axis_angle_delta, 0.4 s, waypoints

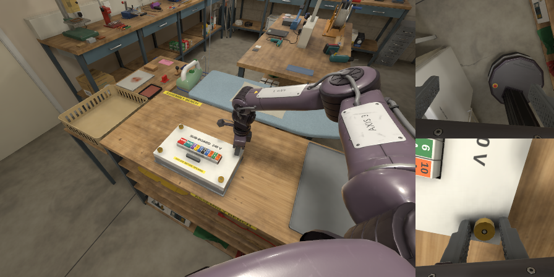R 550 -329 947, 0 0 -100, 85 -53 0, 34. L 367 431 1220, 0 0 -100, 22 -98 0, 110. Base. Head -21 49. Camera 129 -26 1596, 61 -23 -75, -35 -94 0

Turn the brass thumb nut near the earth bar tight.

right position: 0.0 0.0 0.0; rotation: 0.00 0.00 1.00 10.4; gripper: 1.7
left position: 0.0 0.0 0.0; rotation: 0.72 -0.69 0.01 0.1
base: 0.0 0.0 0.0
